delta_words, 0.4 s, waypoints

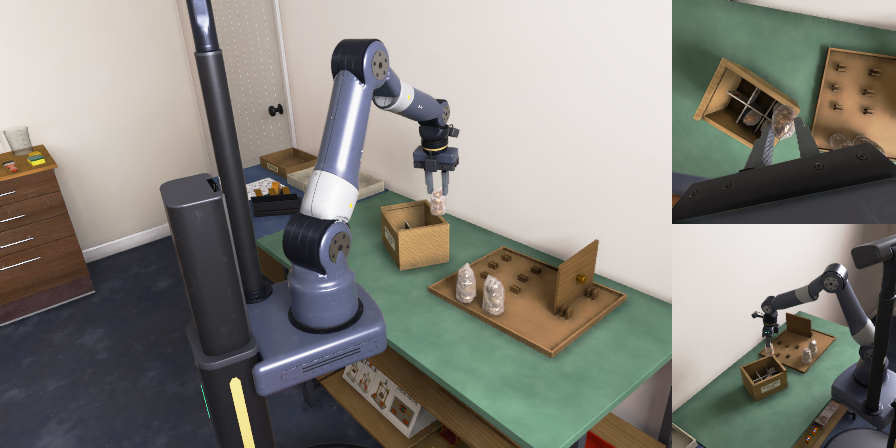R 232 557 1326, 7 99 11, 88 -1 -48, 31. Base. Camera 782, -4 43 90, 100 9 0

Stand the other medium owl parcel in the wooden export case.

R left 29 down 13 away 56 cw 5 close 11
